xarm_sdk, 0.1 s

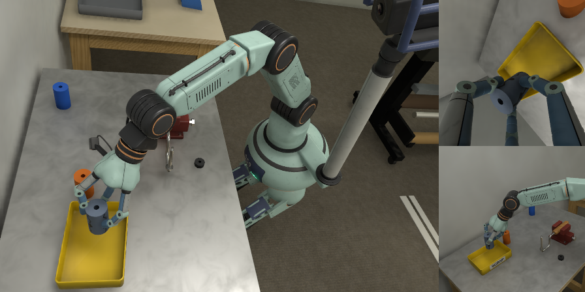R 656 219 142, 50 21 -84, -86 19 -47, 38, tips 0 -24 145, 20 12 146, -29 17 147. Base. Camera 706 622 828, -42 -53 -73, -88 42 20
arm.set_servo_cartesian([655.7, 219.0, 142.5, -150.8, 16.2, -93.4])
arm.set_gripper_position(227)
arm.move_thumb(0.0, -24.1, 145.3)
arm.move_index(19.9, 11.7, 145.5)
arm.move_middle(-29.2, 16.8, 146.7)
base.move(0.0, 0.0, 0.0)

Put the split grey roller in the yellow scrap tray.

arm.set_servo_cartesian([673.7, 231.0, 121.2, -150.7, 16.3, -92.7])
arm.set_gripper_position(137)
arm.move_thumb(0.0, -15.6, 142.2)
arm.move_index(5.7, 7.9, 139.6)
arm.move_middle(-11.2, 6.8, 139.7)
base.move(-0.1, -0.1, 0.0)
